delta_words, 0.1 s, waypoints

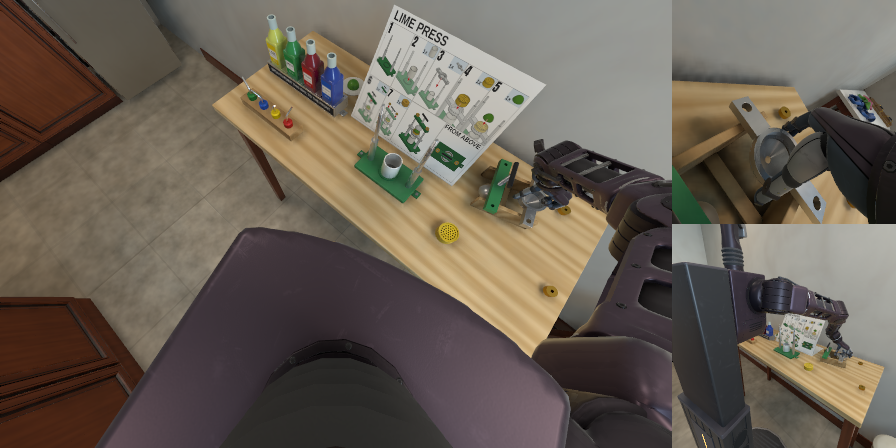R 561 580 267, 0 100 0, 98 0 -18, 81, tips 13 -8 104, 20 86 106, 5 86 105, -8 34 55, -18 33 50. Base. Camera 640, 0 95 31, 100 0 0

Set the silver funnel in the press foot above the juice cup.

R down 2 tipaway 0t500500500i500501500m500500500r500500500l500500500 B500500500
